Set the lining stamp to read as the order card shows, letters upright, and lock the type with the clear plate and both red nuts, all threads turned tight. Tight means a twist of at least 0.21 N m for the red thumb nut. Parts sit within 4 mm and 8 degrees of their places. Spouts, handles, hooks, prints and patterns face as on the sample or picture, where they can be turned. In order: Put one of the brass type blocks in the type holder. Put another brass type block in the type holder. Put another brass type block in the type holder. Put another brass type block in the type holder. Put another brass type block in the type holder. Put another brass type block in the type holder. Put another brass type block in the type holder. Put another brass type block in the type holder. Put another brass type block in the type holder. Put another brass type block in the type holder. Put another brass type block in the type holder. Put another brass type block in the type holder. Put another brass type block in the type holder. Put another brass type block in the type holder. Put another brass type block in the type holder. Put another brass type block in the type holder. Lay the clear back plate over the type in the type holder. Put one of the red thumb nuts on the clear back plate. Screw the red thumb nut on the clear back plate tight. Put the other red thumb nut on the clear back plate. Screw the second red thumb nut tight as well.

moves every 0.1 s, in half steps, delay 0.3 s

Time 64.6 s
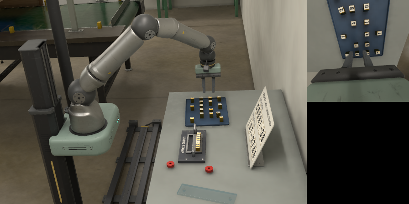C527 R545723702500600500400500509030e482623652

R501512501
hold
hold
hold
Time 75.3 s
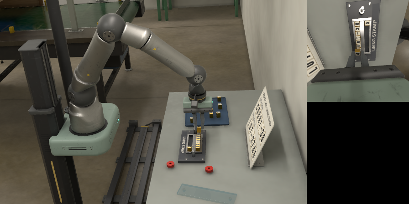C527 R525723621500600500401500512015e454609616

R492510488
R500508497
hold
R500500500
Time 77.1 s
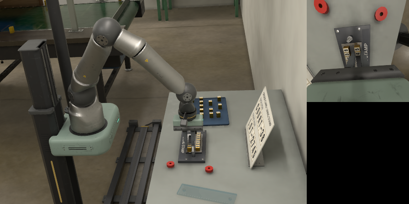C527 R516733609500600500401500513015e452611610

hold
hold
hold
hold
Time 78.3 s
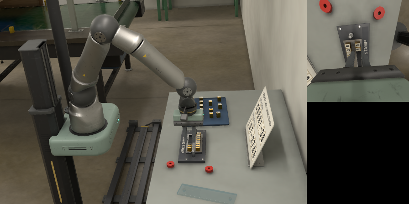C527 R517727611500600500401500513020e450609612

R534496603
R533500601500498500500
R533502601
R534500600500498500500e542516532
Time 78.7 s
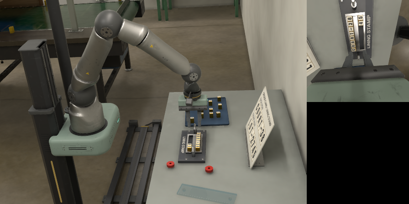C527 R523723628500600500401500512030e453607620

R534500600
R534500600501498499500
R534500603
R534500600500498500500e544526541
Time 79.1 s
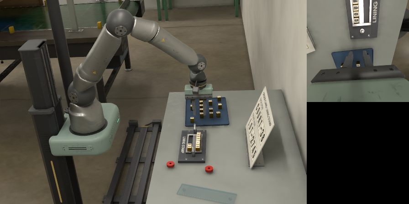C527 R531723654500600500401500510030e462609628

R534500600e544530541
R533504601
R533510601501498499500
R529520586
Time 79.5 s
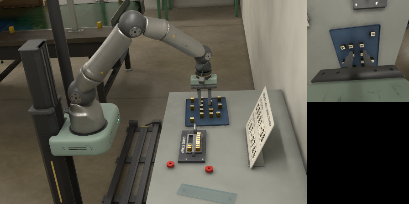C527 R539723677500600500400500509030e472614637

R521530560
R512530536
R505522517
R501512504
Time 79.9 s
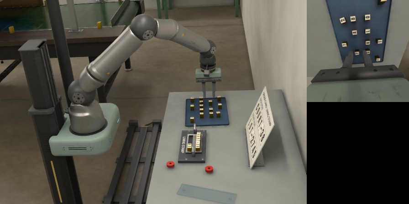C527 R545726697500600500400500508030e481622649

hold
hold
hold
R500514500e509510495
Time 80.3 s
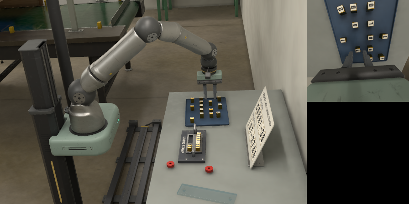C527 R546730700500600500400500508030e485626653

R500526500
R500524497
R500514500
R500508500
hold
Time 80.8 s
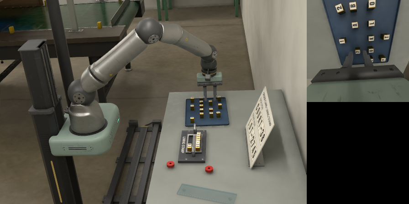C527 R547733700500600500400500508030e486627652

hold
R500500500500500500470
hold
hold
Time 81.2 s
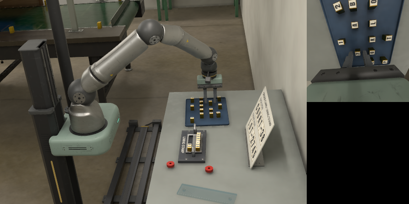C527 R546735700500600500400500508030e487628652

hold
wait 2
R500484500
R499464496
R493442479
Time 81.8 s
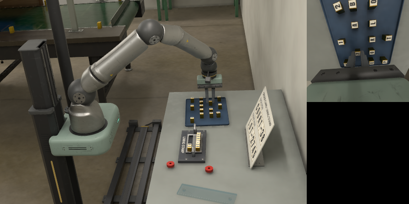C527 R546735700500600500400500508015e487628652

R486430456
R476442431e454456455
R470466413e455460446
R467484404500502503500e455466449
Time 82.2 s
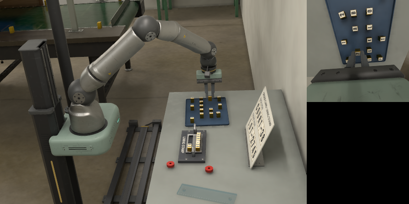C527 R545726697501600500400501508015e483624651

R466492403e456470454
R466498400500502500500e456474456
R466500400500502500500e456476459
R467500402e459480462
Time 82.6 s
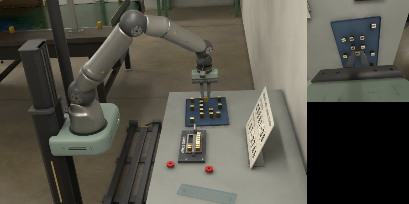C527 R539719677500600500400500509015e472615640

R467500402499502501500e458482465
R466500400e457484466
R466500400500502500500e458486468
R467500402500502500500e461490468
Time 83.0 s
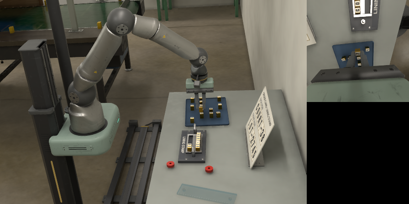C527 R532719658500600501400500510015e462609630

R467502402e463492469
R467508402500502500500e468496469
R469514406e475502468
R475524427e488508470
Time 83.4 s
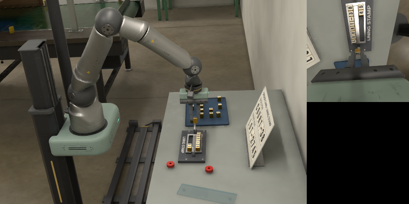C527 R523719633500600500401500511015e453606623

R483530453e501510475
R492526477e506510486
R497518491e507506493
Re504504499
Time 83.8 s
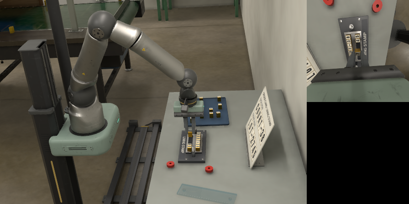C527 R518722616500600501401500512015e448606616

hold
hold
hold
R500512500
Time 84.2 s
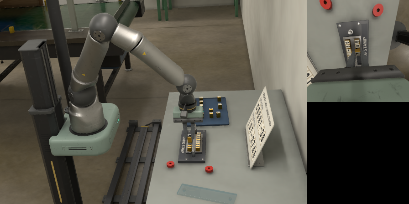C527 R517726612500600501401500512015e449608614

R500524500
R500528500
R500522500
R500518500
R500514500
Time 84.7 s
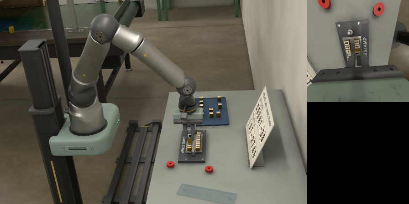C527 R517728612500600501401500512015e450609613

R500508500
hold
hold
R500500500
